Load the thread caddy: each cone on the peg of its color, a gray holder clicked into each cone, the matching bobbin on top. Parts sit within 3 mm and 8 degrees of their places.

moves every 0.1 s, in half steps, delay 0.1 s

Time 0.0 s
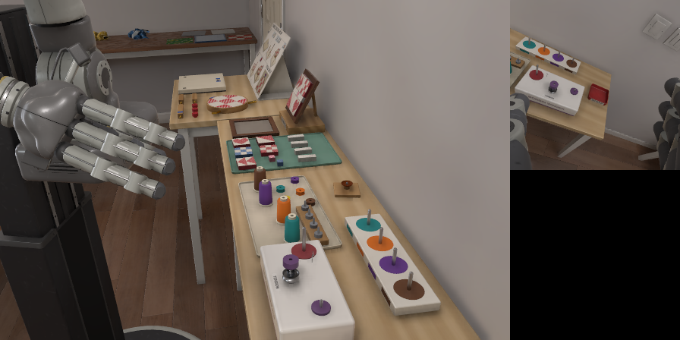C526 R464566387588548506526464410152t500408676i530590678m500590678r470590678e407464453

hold
B499500504
B495500516
B490500532
R498500502 B486499546
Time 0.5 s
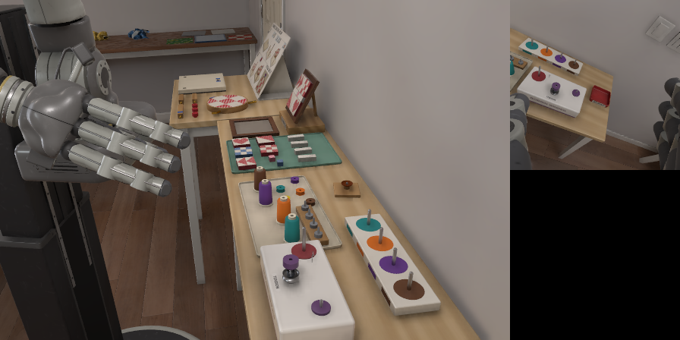C526 R466566389587548509529464411152t500408676i530590678m500590678r470590678e407464454

B482499557
R502500502 B480499564
B479499568
B479499569
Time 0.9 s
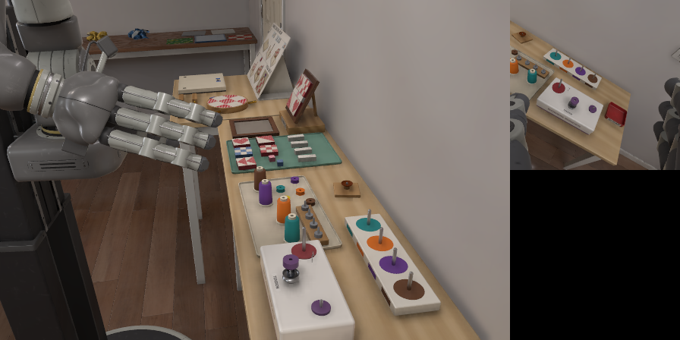C526 R472566404585548524544464418152t500408676i530590678m500590678r470590678e403464457

B479499566
B482499558
B485499548
B490499534
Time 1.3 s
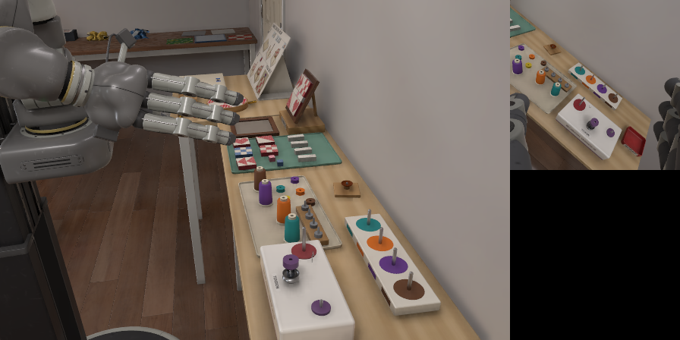C526 R475566421578548540559464428152t500408676i530590678m500590678r470590678e397464460

R500500498 B494500519
hold
R501500498
hold
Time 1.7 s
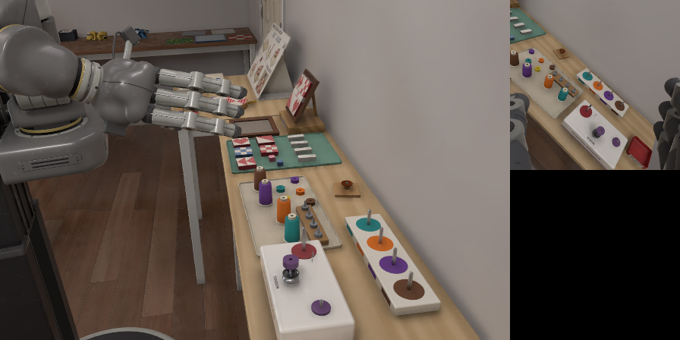C526 R475566425576548544562464431152t500408676i530590678m500590678r470590678e395464460

hold
hold
Ri500502499r500502499
Ri500510495r500510495
Ri500520490r500520490
